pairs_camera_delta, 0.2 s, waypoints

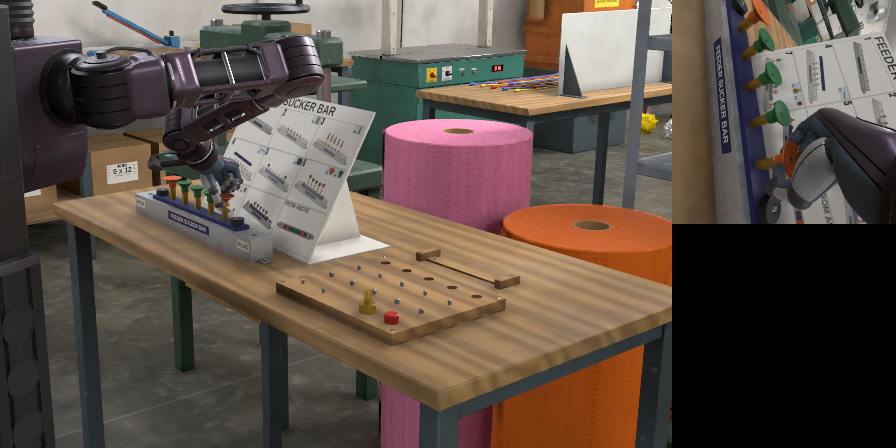R -209 -35 1868, 33 91 26, 19 -33 92, 5, tips 15 25 91, 15 48 92, 5 38 56, -8 35 50, -18 34 45. Base. Camera 550, 0 -96 -27

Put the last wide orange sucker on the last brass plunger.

position x=+0 y=-1 z=-1 rotation rx=+0.0 ry=+0.2 rz=-0.7 grip=+19 thumb thumb_x=-2 thumb_y=-15 thumb_z=+0 index index_x=-3 index_y=+18 index_z=-1 middle middle_x=+0 middle_y=+0 middle_z=+3 ring ring_x=+0 ring_y=+0 ring_z=+2 little little_x=+0 little_y=+0 little_z=+0 | base forward=+0 left=+0 turn_left=+0.0
